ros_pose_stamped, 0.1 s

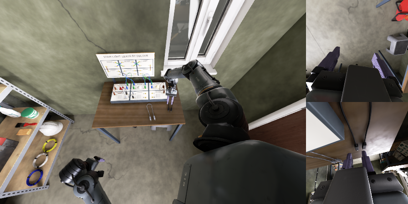R 226 -598 862, -13 58 -80, -98 -22 0, 28. L 492 63 951, 0 0 -100, 0 -100 0, 94. Base. Head -69 57. Camera 185 -65 1669, 20 -50 -84, -93 -36 0
right_pose: {position: {x: 0.2257, y: -0.5981, z: 0.8625}, orientation: {x: -0.740, y: 0.596, z: 0.245, w: 0.194}}
right_gripper: {position: 0.0278}
left_pose: {position: {x: 0.4919, y: 0.0631, z: 0.9506}, orientation: {x: -1.000, y: 0.000, z: 0.000, w: 0.000}}
left_gripper: {position: 0.0940}
base: {forward: 0.0000, left: 0.0000, turn_left: 0.000}
head: {pan: -1.200, tilt: 0.998}

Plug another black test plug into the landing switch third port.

right_pose: {position: {x: 0.2253, y: -0.5918, z: 0.8535}, orientation: {x: -0.740, y: 0.596, z: 0.244, w: 0.193}}
right_gripper: {position: 0.0198}
left_pose: {position: {x: 0.4919, y: 0.0630, z: 0.9505}, orientation: {x: -1.000, y: 0.000, z: 0.000, w: 0.000}}
base: {forward: -0.0001, left: 0.0000, turn_left: 0.000}
head: {pan: -1.199, tilt: 0.999}
